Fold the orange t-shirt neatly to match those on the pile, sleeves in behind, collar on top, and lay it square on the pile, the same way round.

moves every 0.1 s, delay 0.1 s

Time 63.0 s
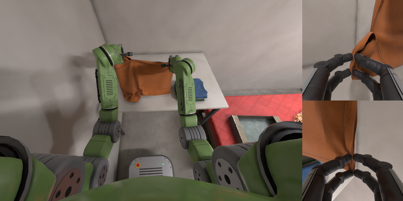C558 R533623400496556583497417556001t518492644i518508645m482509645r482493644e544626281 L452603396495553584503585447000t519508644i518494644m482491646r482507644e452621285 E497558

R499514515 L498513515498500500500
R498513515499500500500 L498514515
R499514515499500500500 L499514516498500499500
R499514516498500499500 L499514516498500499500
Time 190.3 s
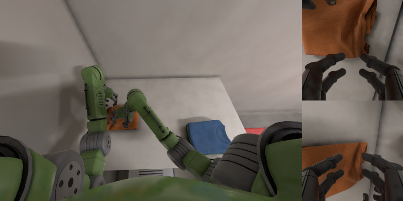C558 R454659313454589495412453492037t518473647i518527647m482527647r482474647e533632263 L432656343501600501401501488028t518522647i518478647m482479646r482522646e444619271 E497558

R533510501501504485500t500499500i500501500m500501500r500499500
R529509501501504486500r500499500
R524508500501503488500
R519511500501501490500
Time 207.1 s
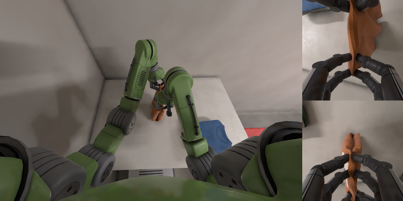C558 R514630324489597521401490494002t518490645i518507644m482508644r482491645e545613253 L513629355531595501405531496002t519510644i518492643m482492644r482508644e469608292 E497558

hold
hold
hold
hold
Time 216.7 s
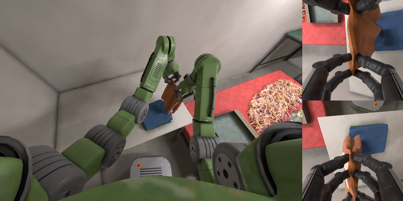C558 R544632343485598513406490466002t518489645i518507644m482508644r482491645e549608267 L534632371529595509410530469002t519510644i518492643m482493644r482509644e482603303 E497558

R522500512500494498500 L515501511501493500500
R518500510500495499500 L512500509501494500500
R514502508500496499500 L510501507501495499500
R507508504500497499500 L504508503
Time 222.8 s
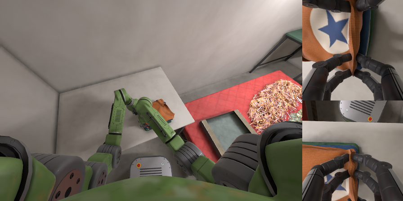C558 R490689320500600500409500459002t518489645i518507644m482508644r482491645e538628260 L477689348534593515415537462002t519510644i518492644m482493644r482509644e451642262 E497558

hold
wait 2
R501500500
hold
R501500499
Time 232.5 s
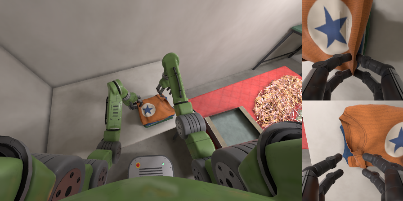C558 R523651360500600500409500459039t518472647i518528647m482527647r482472647e539610288 L475671348534593515415537462002t519510644i518492644m482493644r482509644e450640266 E497558

R501503503495496508500
R501504503494495510500r500501500
R501505504493495511500r500501500
R501506504493494512500t500501500i500499500m500499500r500502500
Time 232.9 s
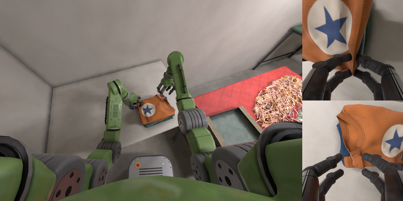C558 R523653361488599491413485454038t518473647i518527647m482527647r482473647e541608292 L475671348534593515415537462002t519510644i518492644m482493644r482509644e450640266 E497558

R501506504492494513500
R501506504492494513500t500502499i500498499m500498499
R501506505492494513500i500499500m500499500
R501507505492494513500r500501500
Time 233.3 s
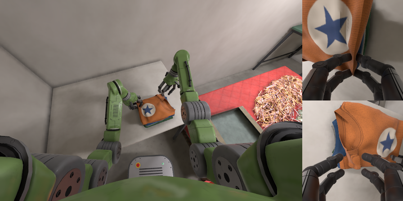C558 R522656363470592475423461449034t518475646i518525646m482525646r482475647e545604302 L475671347534593515415537462002t519510644i518492644m482493644r482509644e450640266 E497558

R501507504492494513500i500499500m500499500
R501506504493495512500t500501501i500498500m500498500r500502500
R501505504494495511500t500503500i500495499m500494499r500506499
R501504503494495510500t500501500i500498500m500498500r500502500
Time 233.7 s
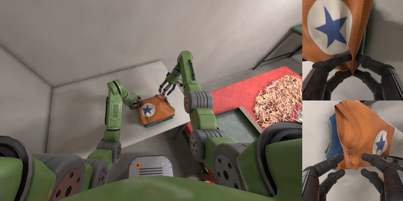C558 R522659365457582462436442449031t518476647i518524647m482523647r482477647e549599312 L475671347534593515415537462002t519510644i518492644m482493644r482509644e450640266 E497558

R500504503495496509500
R500503502496497507500
Rr500499500
R500500499500500501500
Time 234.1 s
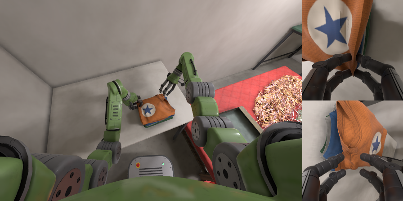C558 R522660366451574454445433450030t518477646i518523647m482522647r482478647e550596319 L475671347534593515415537462002t519510644i518492644m482493644r482509644e450640266 E497558

hold
hold
hold
hold
R499498498
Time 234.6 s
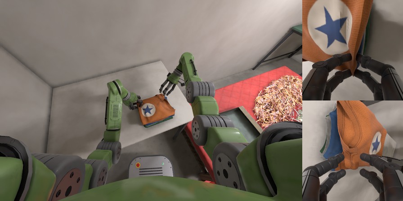C558 R522661367450574455445433450030t518477646i518523647m482522647r482477647e550596319 L475671347534593515415537462002t519510644i518492644m482493644r482509644e450640266 E497558

hold
hold
hold
R497505496
R495510494
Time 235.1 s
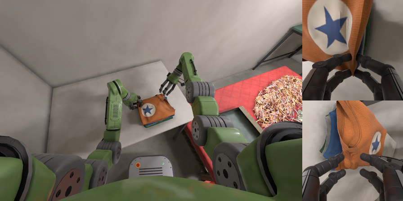C558 R522660366450574455445433450030t518477646i518523647m482522647r482477647e550597319 L475671347534593515415537462002t519510644i518492644m482493644r482509644e450640266 E497558

R494512492
R494511493
R494510493
R494508493
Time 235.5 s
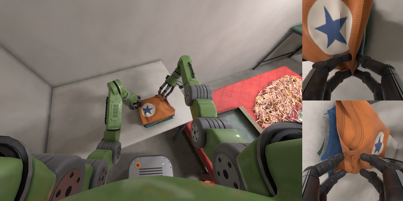C558 R520666364451574455445433450030t518477646i518523647m482522647r482477647e549601317 L475671347534593515415537462002t519510644i518492644m482493644r482509644e450640266 E497558

R495507494
R495506494
R497503495
R498501497
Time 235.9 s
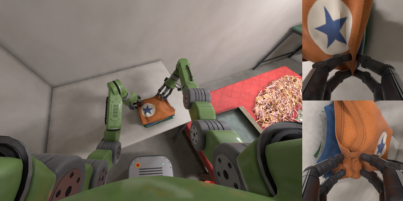C558 R518669362451574455445433450030t518477646i518523647m482522647r482477647e548604315 L475671347534593515415537462002t519510644i518492644m482493644r482509644e450640266 E497558

hold
Rt500502500i500497500m500498500r500502500
Rt500504499i500494498m500494498r500506498
Rt500512496i500483494m500483494r500517494
Rt500518493i500474489m500474489r500526489
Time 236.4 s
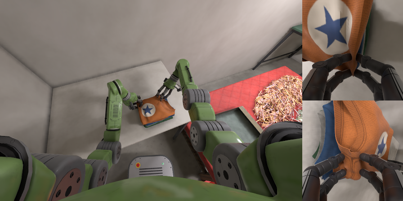C558 R517669362451574455445433450026t518478646i518520646m482521646r482479646e548604315 L475671347534593515415537462002t519510644i518492644m482493644r482509644e450640266 E497558

Rt500518493i500475489m500474489r500525489
Rt500513495i500482492m500480491r500520491
Rt500513495i500483492m500479490r500521490
Rt500514494i500481491m500478489r500523489
Rt500515493i500480489m500476487r500524487
Rt500516492i500479488m500475486r500525486
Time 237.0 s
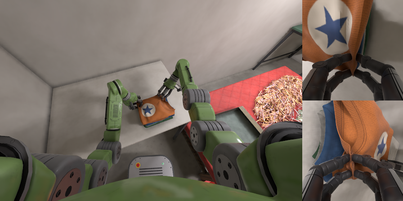C558 R517669362450574455445433450000t518490644i518505642m482508643r482492643e548604315 L475671347534593515415537462002t519510644i518492644m482493644r482509644e450640266 E497558

Rt500517492i500478488
Rr500526486
Rm500474486
Rt500517491i500477487
Rt500518491
Rm500473485r500527485
hold
hold
Ri500476486
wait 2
R502499499m500472484
R504499500t500519490
R506499501
R507499502r500528484
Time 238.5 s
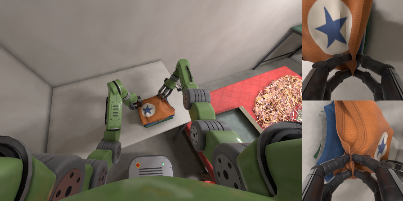C558 R519669363450574455445433450000t518490644i518505643m482508644r482491644e549603316 L475671347534593515415537462002t519510644i518492644m482493644r482509644e450640266 E497558

R508499502
R508499502
R508499502
R508499502
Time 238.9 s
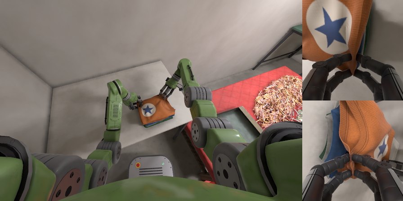C558 R521669364450574455445433451000t518490644i518505643m482508644r482492644e550602317 L475671347534593515415537462002t519510644i518492644m482493644r482509644e450640266 E497558

R507499502
R505499501
R503499500
hold
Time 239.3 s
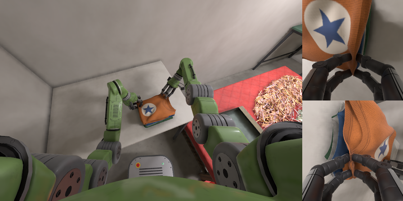C558 R524669365450574455445433450000t518490644i518506643m482509644r482492644e551601319 L475671347534593515415537462002t519510644i518492644m482493644r482509644e450640266 E497558

R501498499
hold
hold
hold
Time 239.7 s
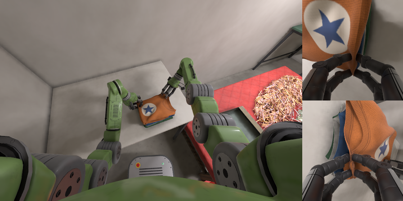C558 R524669365450574455445433450000t518490644i518506643m482509645r482492644e552601319 L475671347534593515415537462002t519510644i518492644m482493644r482509644e450640266 E497558

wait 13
R499501498
R498503498
R499502498t500513494i500483492m500479490r500520490
Rt500502499i500498500m500495498r500505498
R500499498t500495502i500509503m500506502r500494502
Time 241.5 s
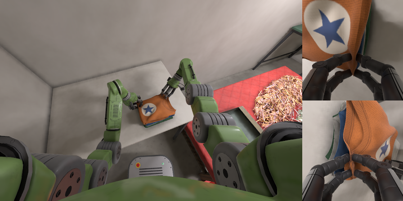C558 R524670365450574455445433450000t518490645i518506643m482509645r482492645e551601320 L475671347534593515415537462002t519510644i518492644m482493644r482509644e450640266 E497558

Rt500494502i500511503m500508502r500492502
Rt500493502i500512503m500508502r500491502
Rt500496501i500506502m500505501
R500499498t500497500i500504500m500503500r500496500
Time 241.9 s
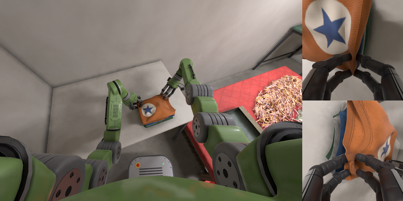C558 R524671365450574455445433450017t518484647i518516646m482516647r482484647e551601319 L475671347534593515415537462002t519510644i518492644m482493644r482509644e450640266 E497558

R501499498i500502500m500502500
R502499499t500496500i500504500m500504500r500496500
R502499499t500497500i500503500m500503500r500497500
R504498500501501499500
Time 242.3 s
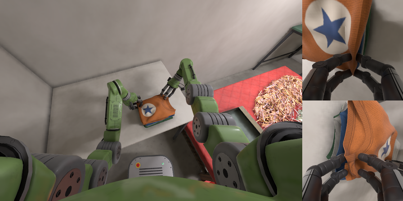C558 R525671366451574455445433450024t518480647i518520647m482520647r482480647e552601320 L475671347534593515415537462002t519510644i518492644m482493644r482509644e450640266 E497558

R507498501503502497500t500499500m500501500r500499500
R508498502503502496500i500501500
R508498501503502496500
R508498502503502496500
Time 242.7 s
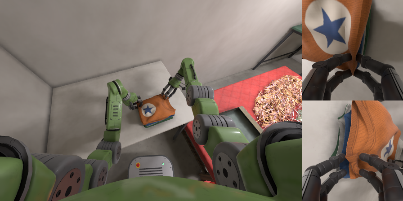C558 R527670367452578458441437450027t518479647i518521647m482521647r482479647e552603318 L475671347534593515415537462002t519510644i518492644m482493644r482509644e450640266 E497558

R509498502503502496500m500501500r500499500
R508498502503503497500
R508498501504503496500t500498500i500502500m500502500r500498500
R507493499504503495500r500498500
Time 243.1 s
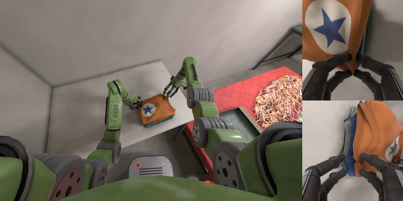C558 R531670368455581463437442449027t518479647i518522647m482522647r482478647e553604316 L475671347534593515415537462002t519510644i518492644m482493644r482509644e450640266 E497558

R505487496504503494500t500498500i500502500m500502500r500498500
R505482493505504493500t500498500i500502500m500502500r500498500
R505479492506505491500t500498500i500502500m500502500r500498500
R506478492506505491500t500497500i500503500m500503500r500497500
